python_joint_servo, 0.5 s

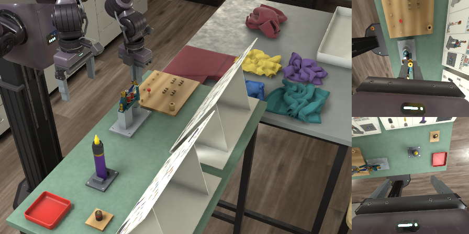R joints 163 36 -145 101 -84 51 129, 442 -290 328, 0 0 -100, 0 -100 0, 110. L joints 143 0 -133 100 -40 45 -90, 455 -7 182, 0 1 -100, 98 -17 0, 12. Torso joints 753. Base. Camera 1134 -1083 1047, -34 69 -63, 90 44 0
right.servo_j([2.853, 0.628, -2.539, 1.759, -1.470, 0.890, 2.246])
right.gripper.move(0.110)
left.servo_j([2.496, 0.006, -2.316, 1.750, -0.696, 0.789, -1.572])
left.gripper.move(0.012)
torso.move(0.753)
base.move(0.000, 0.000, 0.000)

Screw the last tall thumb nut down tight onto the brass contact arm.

right.servo_j([2.854, 0.629, -2.539, 1.760, -1.471, 0.890, 2.245])
left.servo_j([2.528, -0.021, -2.356, 1.751, -0.623, 0.818, -2.570])
left.gripper.move(0.027)
